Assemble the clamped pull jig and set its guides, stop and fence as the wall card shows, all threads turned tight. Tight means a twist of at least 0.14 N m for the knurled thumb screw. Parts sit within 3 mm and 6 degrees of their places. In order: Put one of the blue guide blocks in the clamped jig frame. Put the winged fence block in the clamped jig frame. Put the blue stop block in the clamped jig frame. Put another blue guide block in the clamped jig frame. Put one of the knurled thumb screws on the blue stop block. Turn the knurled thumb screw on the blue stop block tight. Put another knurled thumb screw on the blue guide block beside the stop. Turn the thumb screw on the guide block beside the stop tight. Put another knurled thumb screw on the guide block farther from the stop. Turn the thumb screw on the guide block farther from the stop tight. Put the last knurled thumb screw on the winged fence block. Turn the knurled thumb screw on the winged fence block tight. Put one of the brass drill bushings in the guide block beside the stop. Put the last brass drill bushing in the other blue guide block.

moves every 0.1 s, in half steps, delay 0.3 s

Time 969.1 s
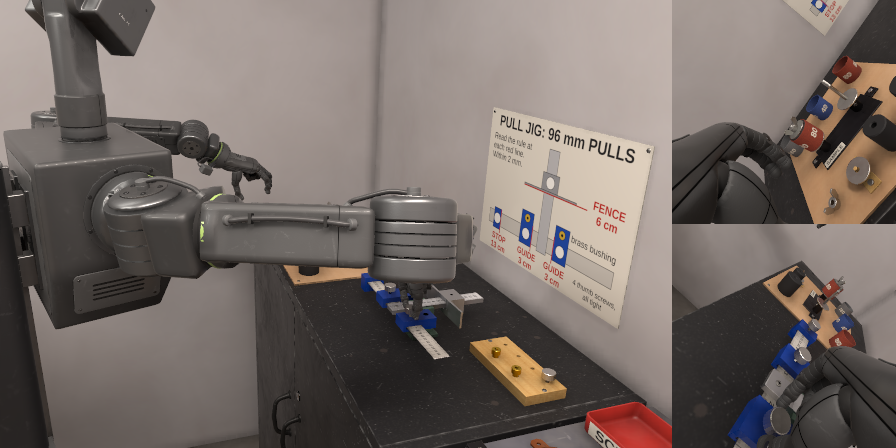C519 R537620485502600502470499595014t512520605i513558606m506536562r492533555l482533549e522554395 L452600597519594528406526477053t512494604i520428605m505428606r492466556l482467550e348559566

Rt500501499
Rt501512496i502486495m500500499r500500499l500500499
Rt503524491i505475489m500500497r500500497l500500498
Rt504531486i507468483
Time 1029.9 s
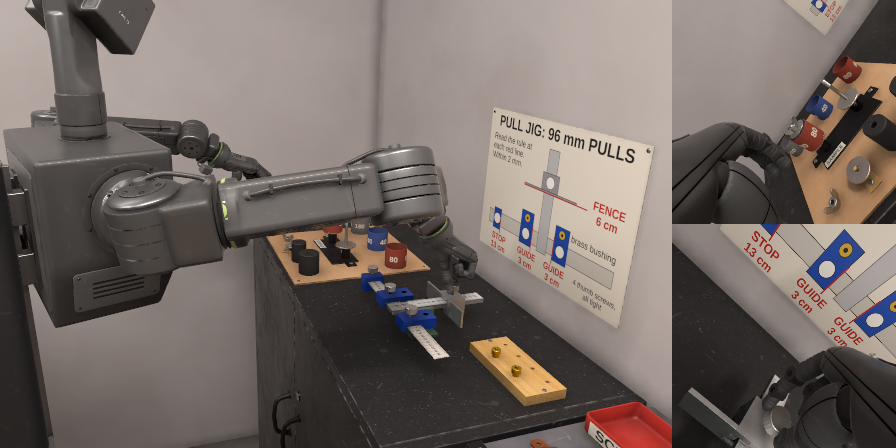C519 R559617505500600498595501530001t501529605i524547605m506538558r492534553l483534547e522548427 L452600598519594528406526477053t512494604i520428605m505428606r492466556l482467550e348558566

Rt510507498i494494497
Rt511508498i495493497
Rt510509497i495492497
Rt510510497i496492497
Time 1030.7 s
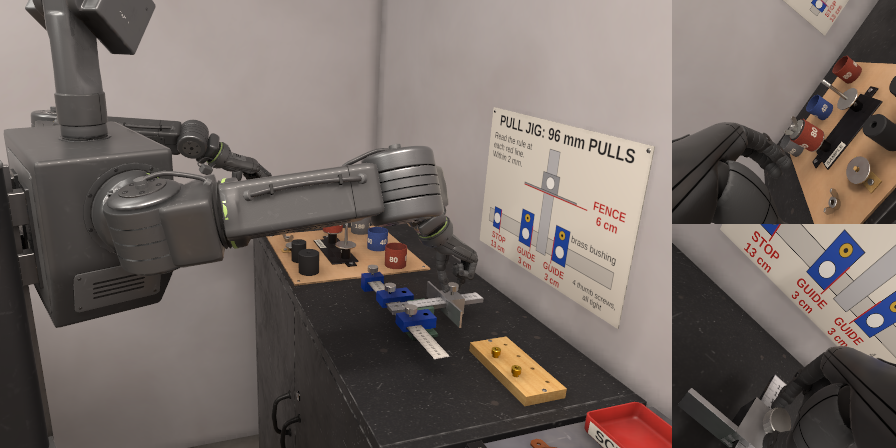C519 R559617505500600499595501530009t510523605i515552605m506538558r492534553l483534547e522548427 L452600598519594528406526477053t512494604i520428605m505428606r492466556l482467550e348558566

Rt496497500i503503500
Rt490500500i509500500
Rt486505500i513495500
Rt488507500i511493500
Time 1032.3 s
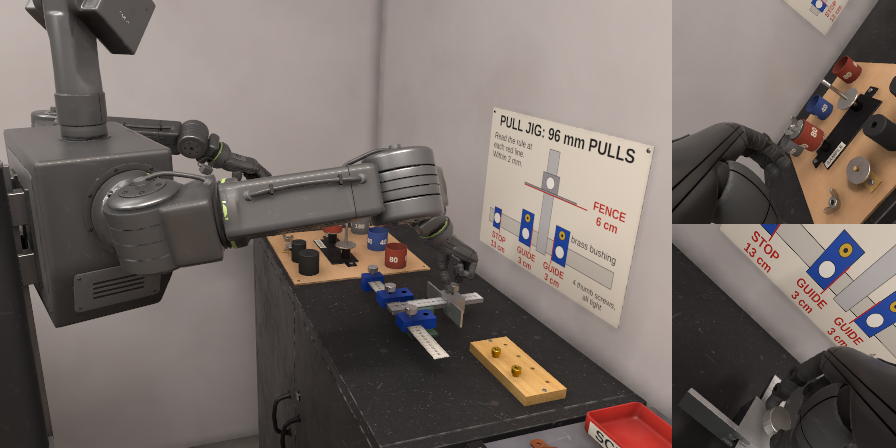C519 R559617505500600499595501530005t504526605i521550605m506538558r492534553l483534547e522548427 L452600598519594528406526477053t512494604i520428605m505428606r492466556l482467550e348558566

Rt505500500i497501500
Rt503498499i498504500
Rt502496499i499505500
Rt499497500i502504500
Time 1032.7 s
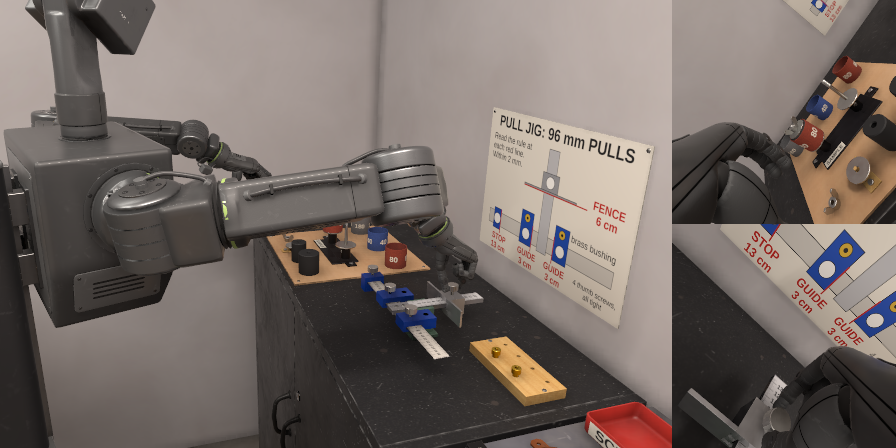C519 R559617505500600499595501530009t511523605i514552605m506538558r492534553l483534547e522548427 L452600598519594528406526477053t512494604i520428605m505428606r492466556l482467550e348558566

Rt492499500i507501500
Rt487503500i512497500
Rt487507500i513494500
Rt492508500i507493500
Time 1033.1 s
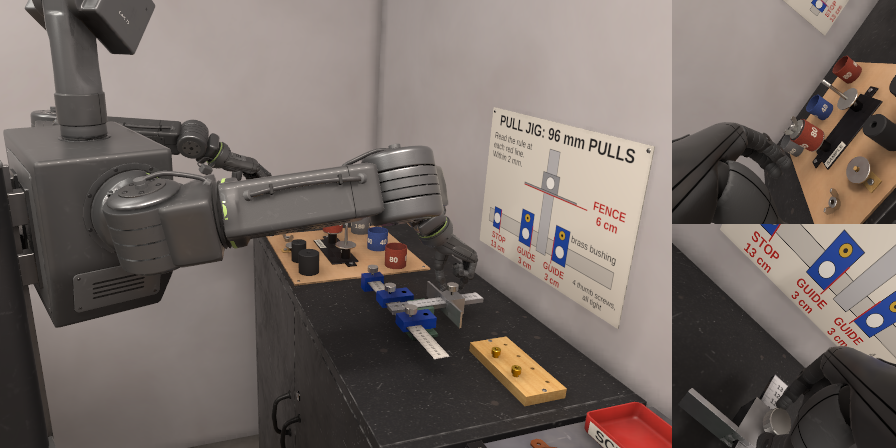C519 R559617505500600499595501530015t514520604i513557605m506538558r492534553l483534547e522548427 L451600598519594528406526477053t512494604i520428605m505428606r492466556l482467550e348558566

Rt500509500i500492499
Rt507510499i495490498
Rt509510499i494489497
Rt509505499i496494498
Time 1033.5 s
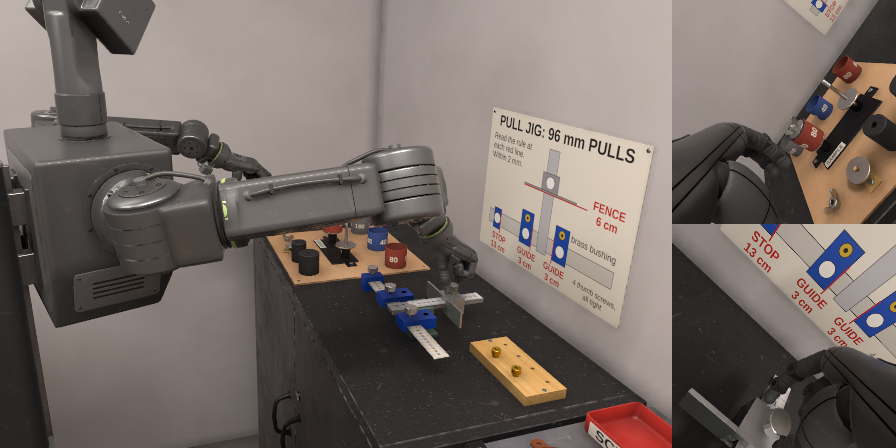C519 R559617505500600498595501530007t499525605i527552605m506538558r492534553l483534547e522548427 L452600598519594528406526477053t512494604i520428605m505428606r492466556l482467550e348558566

Ri496495498
Rt509505499i495495497
Rt510506498i495495497
Rt510507498i494494497
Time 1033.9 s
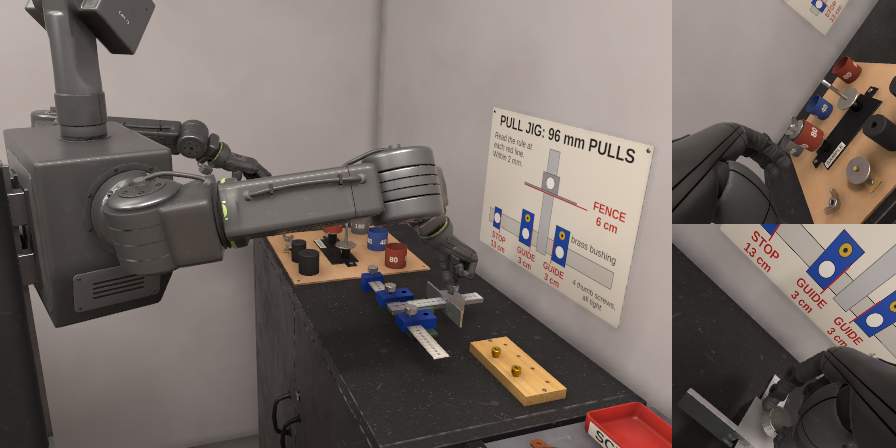C519 R559617505500600499595501530000t502530604i524547605m506538558r492534553l483534547e522548427 L452600597519594528406526477053t512494604i520428605m505428606r492466556l482467550e348558566

Rt511508498
Rt511509497i495493497
Rt510510497i496492497
Rt509511497
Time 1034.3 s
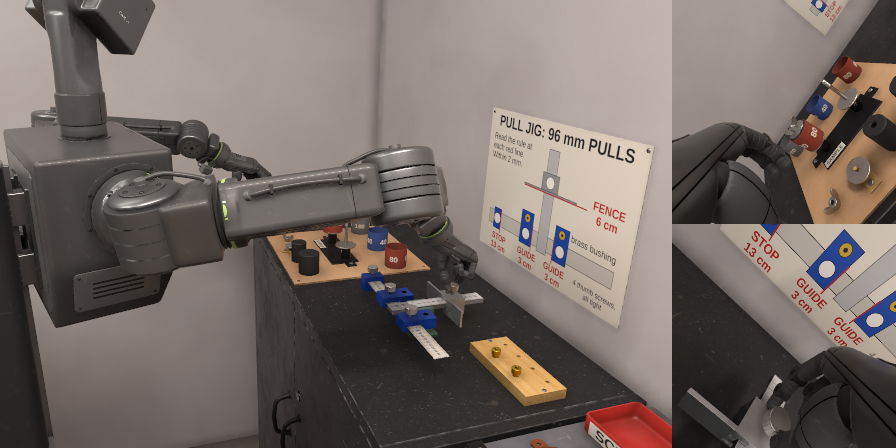C519 R559617505500600499595501530005t504526604i520550605m506538558r492534553l483534547e522548427 L452600598519594528406526477053t512494604i520428605m505428606r492466556l482467550e348558566

Rt504499500i498502500
Rt503496500i499505500
Rt501496500i500505500
Rt496498500i505503500
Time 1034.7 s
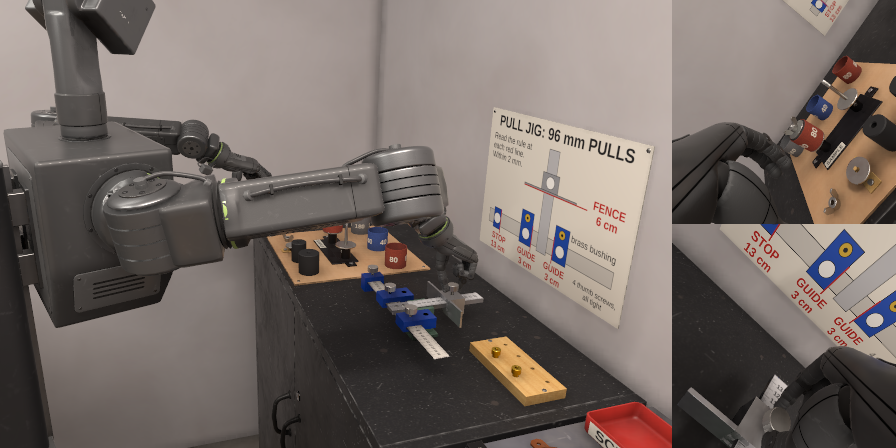C519 R559617505500600499595501530009t511524605i513553605m506538558r492534553l483534547e522548427 L452600597519594528406526477053t512494604i520428605m505428606r492466556l482467550e348558566

Rt489501500i510499500
R499500496t486505500i513495500
Rt490507500i510493500
Rt497508500i504492500
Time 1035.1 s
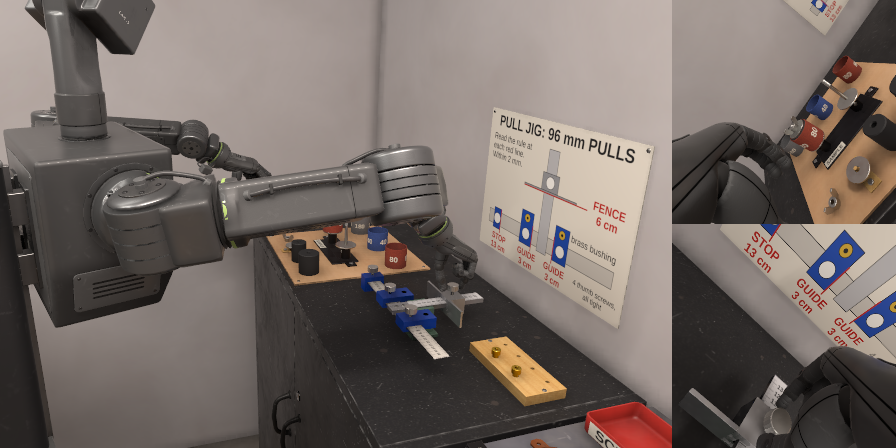C519 R559617505500600499595501530015t513520605i514558605m506538558r492534553l483534547e522548427 L451600598519594528406526477053t512494604i520428605m505428606r492466556l482467550e348558566

Rt505510499i497490498
Rt508511498i493489497
Rt509507499i494493498
hold
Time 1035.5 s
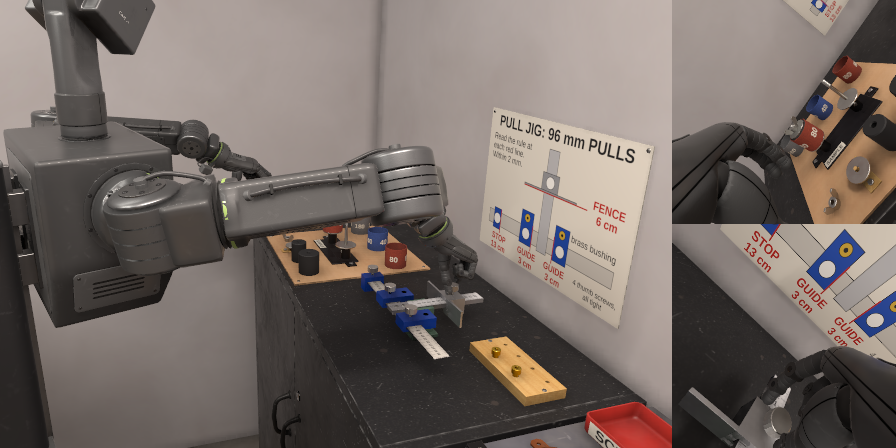C519 R559617505500600499595501530006t499526605i527551605m506538558r492534553l483534547e522548427 L452600598519594528406526477053t512494604i520428605m505428606r492466556l482467550e348558566

Rt509505500i496494498
Rt509506499i495494497
Rt510506498i495494497
Rt511508497i495493496
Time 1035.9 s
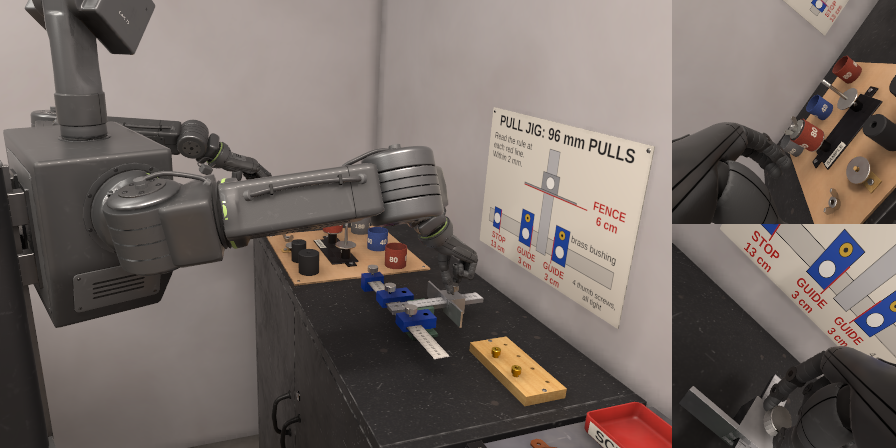C519 R559617505500600499595501530001t502529605i523548605m506538558r492534553l483534547e522548427 L452600598519594528406526477053t512494604i520428605m505428606r492466556l482467550e348558566

Rt511509497i495492497
Rt510510497i496492497
Ri497491497
Rt504499500i497501500
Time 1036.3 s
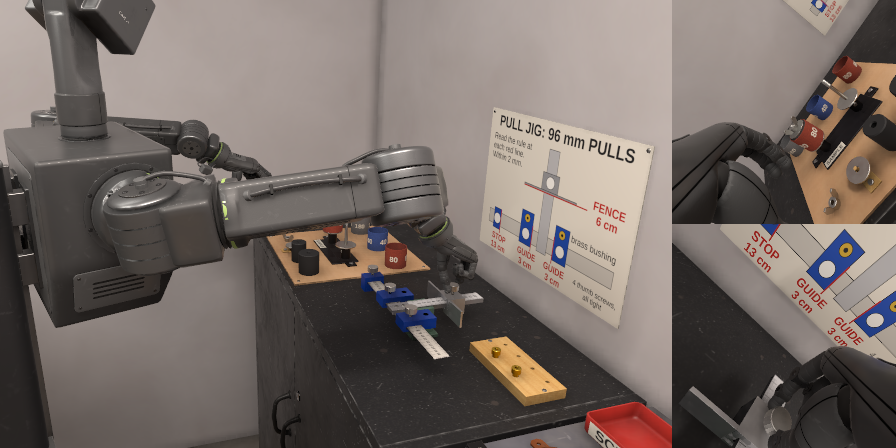C519 R559618505500600499595501530006t506525605i519551605m506538558r492534553l483534547e522548427 L452600598519594528406526477053t512494604i520428605m505428606r492466556l482467550e348558566

Rt503496500i498504500
Rt502495500i499505500
Rt498497500i503503500
Rt491500500i508500500
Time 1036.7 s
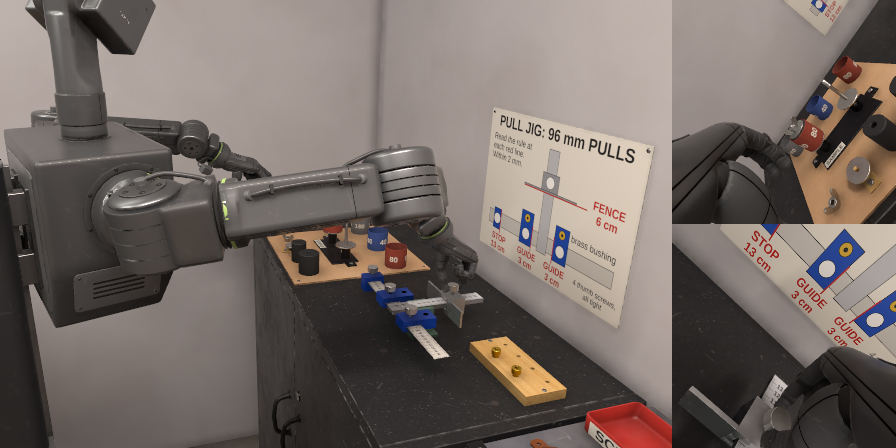C519 R559618505500600499595501530009t512524605i513553605m506538558r492534553l483534547e522548427 L452600598519594528406526477053t512494604i520428605m505428606r492466556l482467550e348558566

Rt487504500i513496500
Rt487507500i512494500
Rt494508499i506493499
Rt502509499i499491498
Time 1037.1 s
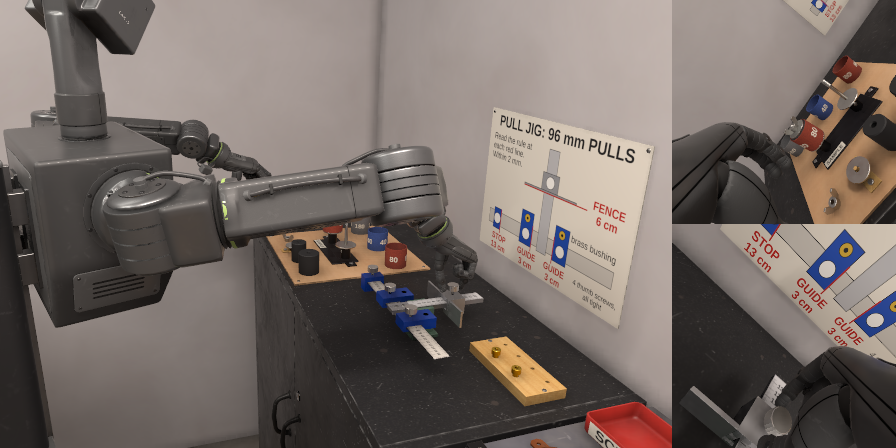C519 R559617505500600499595501530015t510520605i516557606m506538558r492534553l483534547e522548427 L451600598519594528406526477053t512494604i520428605m505428606r492466556l482467550e348558566

Rt508511499i494489498
Rt509510499i494490498
Rt509506499i496494498
Rt509506499i496495497
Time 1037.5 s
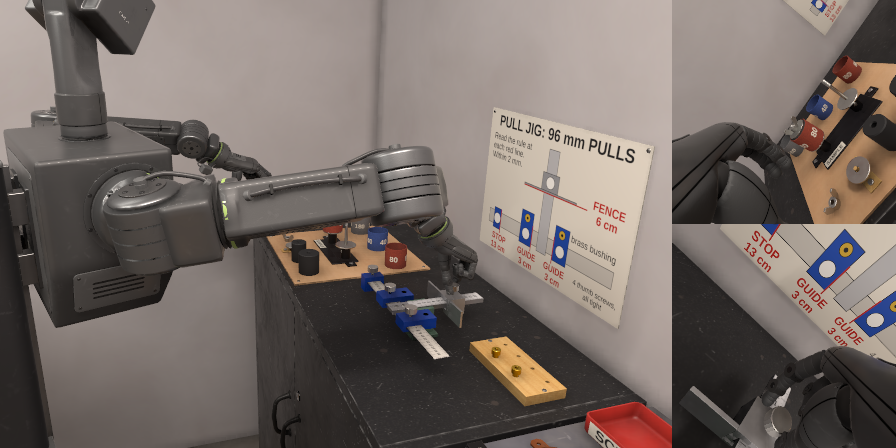C519 R559618505500600498595501530003t500528604i526549605m506538558r492534553l483534547e522548427 L452600598519594528406526477053t512494604i520428605m505428606r492466556l482467550e348558566

Rt510506499i495495497
Rt510507498i494495497
Rt511508498
Rt511509497i495494497
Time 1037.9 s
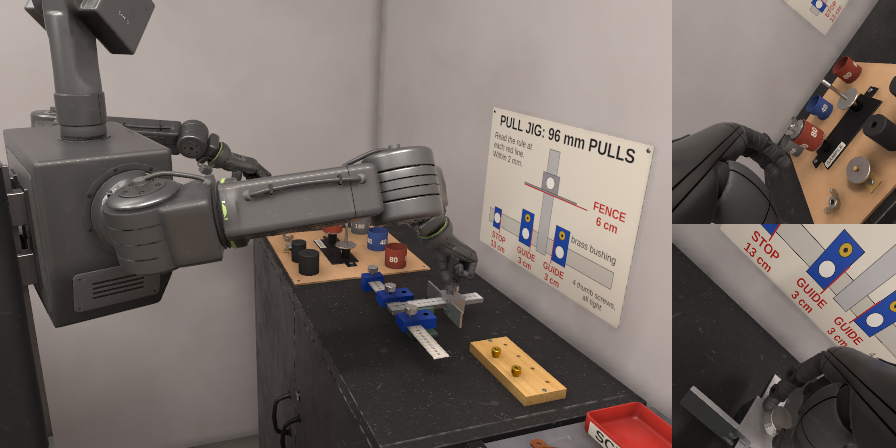C519 R559617505500600499595501530002t502528605i523547605m506538558r492534553l483534547e522548427 L452600598519594528406526477053t512494604i520428605m505428606r492466556l482467550e348558566

Rt510509497i495493497
Rt509510497
hold
Rt503506498i499495498
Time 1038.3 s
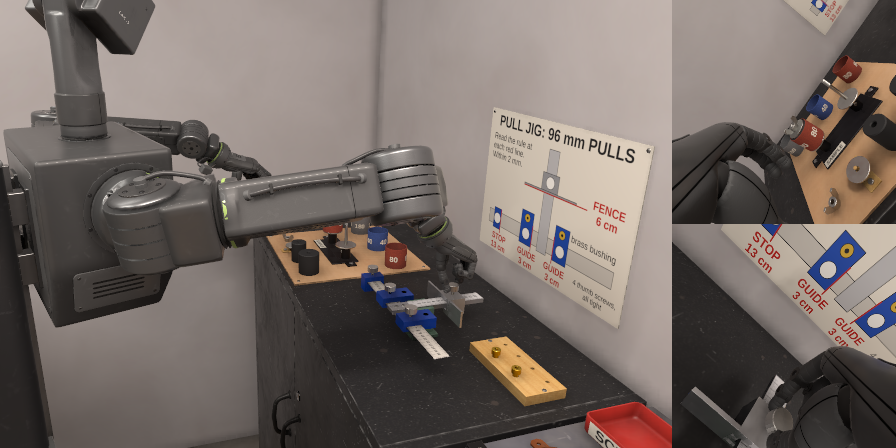C519 R559618505500600499595501531006t507525605i518551605m506538558r492534553l483534547e522548427 L451600598519594528406526477053t512494605i520428605m505428606r492466556l482467550e348558566

Rt503499499i499502500
Rt502495500i498506500
hold
Ri500503500
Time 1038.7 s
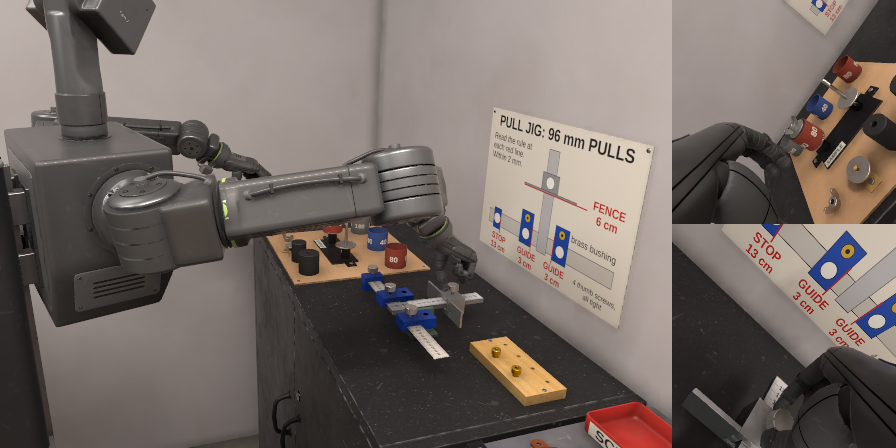C519 R559618505500600499595501531008t512524604i514552605m506538558r492534553l483534547e522548427 L451600598519594528406526477053t512494604i520428605m505428606r492466556l482467550e348558566

Rt499498500
Ri501500500
Rt500501500
Rt500501500m500499502r500500501l500500501
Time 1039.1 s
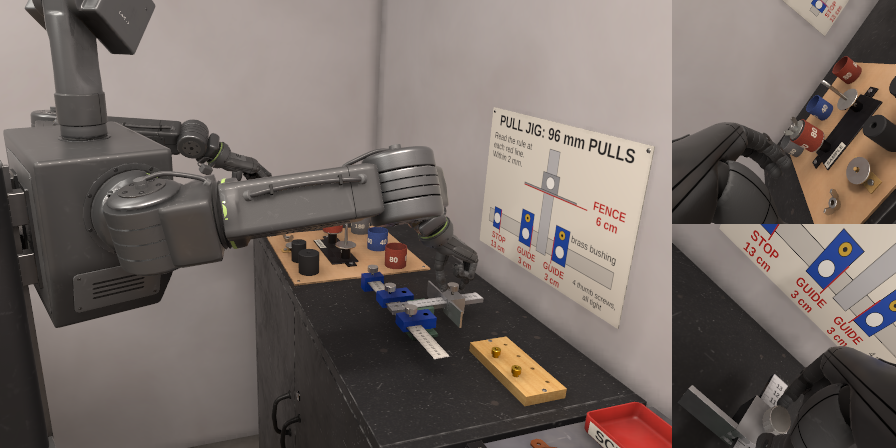C519 R559617504500600499595501530015t514520604i512558605m506538558r492534553l483534547e522548427 L452600597519594528406526477053t512494604i520428605m505428606r492466556l482467550e348558566

Rt499501500i499501500m500499504r500500502l500499502
Rt499500500
R499498496500484500500t499497500i499504500
R499498496500456500500t500497500i500503500m500500501l500500501
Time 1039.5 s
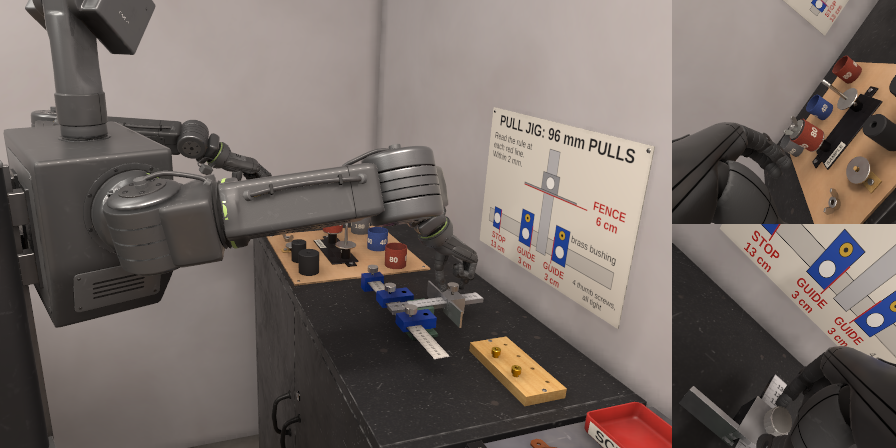C519 R559618505500600498595501530015t513520604i513558605m506537559r492534554l482534548e522548427 L452600598519594528406526477053t512494604i520428605m505428606r492466556l482467550e348558566

R499498496502428500500e508506456
R499498496502412500500
R499498494502406500500
R499498494502404500500
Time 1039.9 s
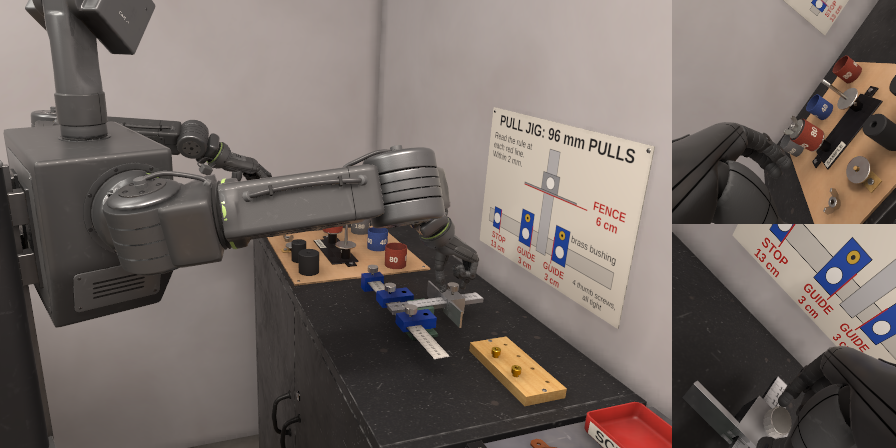C519 R559617505500600498591501542019t512518604i512561605m506537562r492534555l482533550e523548426 L451600598519594528406526477053t512494604i520428605m505428606r492466556l482467550e348558566

R499498496504404499500
R502498498504404499500
R501498496502404500500
R501498496502404500500
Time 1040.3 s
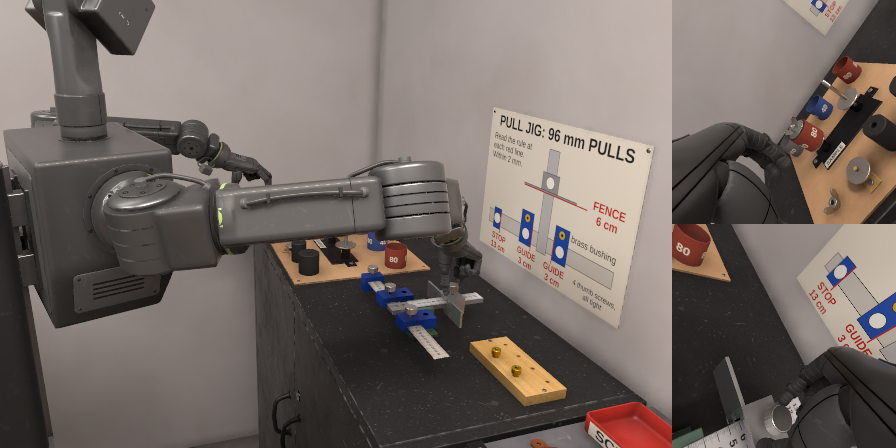C519 R559618504500600498559502581019t513517604i513562605m506537562r492534555l482533550e524550418 L452600597519594528406526477053t512494604i520428605m505428606r492466556l482467550e348559566

R499498496502418500500t500502500
R498498498504446501500t501510499i501492499m500500499r500500499l500500499
Rt500502500i500499500m499500500r500499500l500499500
Rt500507499i500493499r500500499l500499500
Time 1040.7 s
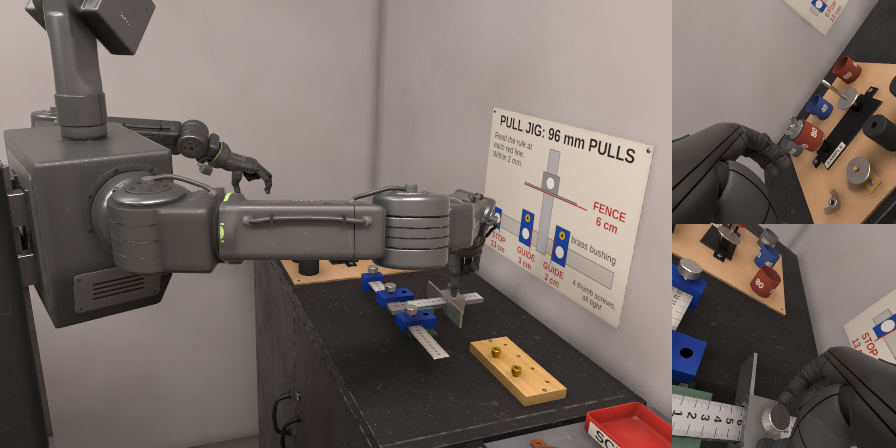C519 R560617504501600499511501599019t513517604i513562605m506537562r492534555l482533550e524558417 L452600597519594528406526477053t512494604i520428605m505428606r492466556l482467550e348559566

Rt501514496i502486496m500500498r500500498l500500498
Rt502525491i503476491l501500498
Rt503528488i504474489m500500497r500500498l501501498
Rt504528487i505474488m500500497r500500498l501501498
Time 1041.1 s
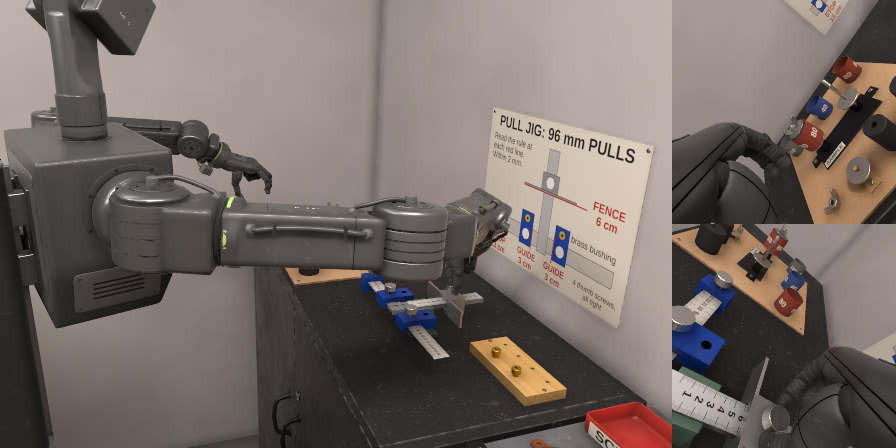C519 R559617504500600500494500600010t513524604i513556604m505537562r492534555l482532550e524563419 L452600598519594528406526477053t512494604i520428605m505428606r492466556l482467550e348559566

Rt504529487i505474488r500500498
Rm500500497r500500498l500500498
Rr500500498l500500498
hold
Rm500500498r500500498l500500498
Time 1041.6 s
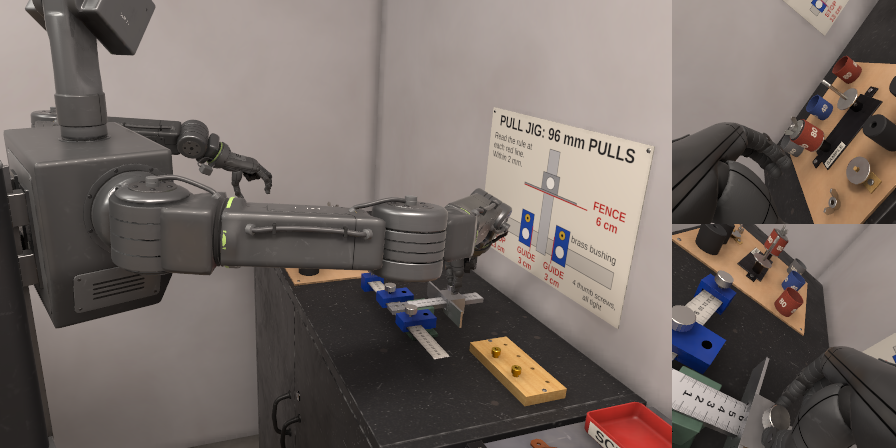C519 R559617504500600500494500600006t512526604i513554604m505537557r492534551l483533546e524563419 L452600597519594528406526477053t512494604i520428605m505428606r492466556l482467550e348559566

hold
hold
Rm500501498r500501499l500501499
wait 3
R498498498500512500500t505529487r500501499l500501500e502490500
R498498498500528500500
R498498498500544500500
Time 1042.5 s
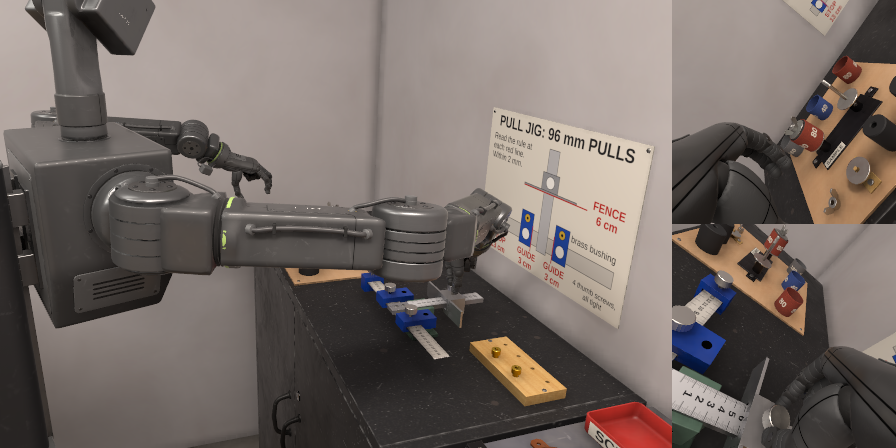C519 R559617504500600500494500600007t512526604i513554604m505538552r492534548l482534543e524563419 L452600597519594528406526477053t512494605i520428605m505428606r492466556l482467550e348559566

R498498498500556500500
R498498498500562500500e501456492
R498498498502564500500
R500498498502564500500
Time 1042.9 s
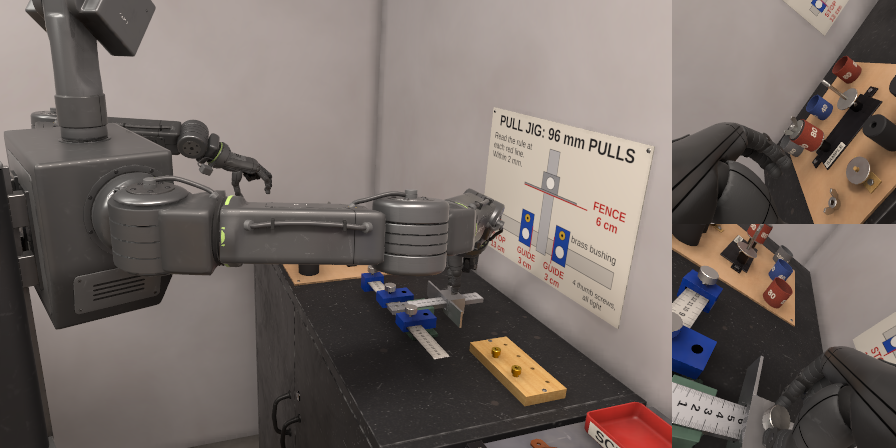C519 R559617504500600500509500600007t511526604i514554604m505538552r492535547l482535543e524560417 L452600597519594528406526477053t512494604i520428605m505428606r492466556l482467550e348559566

R500498498502564500500t510529486r499501500
R500498498502566500500e495460521
R500498498500566500500
R498498498500566500500
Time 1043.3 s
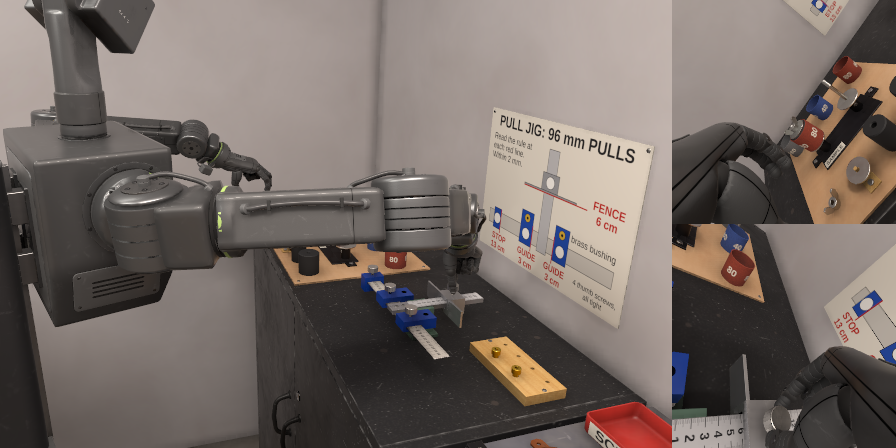C519 R559617504500600500542500591007t508526603i514553604m505538552r492535547l482535543e524553416 L451600598519594528406526477053t512494604i520428605m505428606r492466556l482467550e348558566

R500498498500566500500
R498498498502566500500
R500498498502566500500t513529486e494492539
R498498498502566500500
